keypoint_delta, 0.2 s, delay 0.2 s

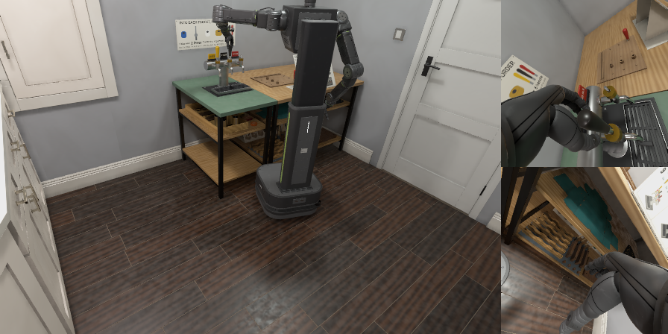R 600 855 2059, 20 98 -2, -39 10 91, 81, tips 13 -10 103, 18 89 104, 3 90 105, -11 90 102, -24 88 86. L -133 433 2277, -1 100 -2, -37 -2 -93, 37, tips 13 -15 105, 20 -65 106, 5 -64 106, -8 -34 56, -18 -33 50. Base. Camera 1515, 3 55 84, 100 -5 0

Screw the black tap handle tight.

R500500500500500501500500501t500500500i500500500m500500500r500500500l500500500 L500499499556501503453499505t500500500i500500500m500500500r500501499l500500500 B500500500
